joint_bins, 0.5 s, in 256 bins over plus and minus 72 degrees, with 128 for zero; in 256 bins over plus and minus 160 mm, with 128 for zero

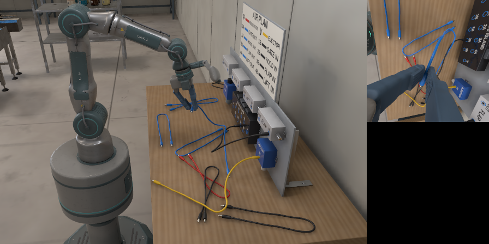R joints -1 -4 118 -3 52 97, 461 -2 1029, 25 -3 -97, 96 -8 25, 9. Torso joints 50. Base. Camera 414 -1222 1663, 0 87 -50, 100 -1 -1

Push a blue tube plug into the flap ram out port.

111 133 108 137 152 84 16 128 128 128 128
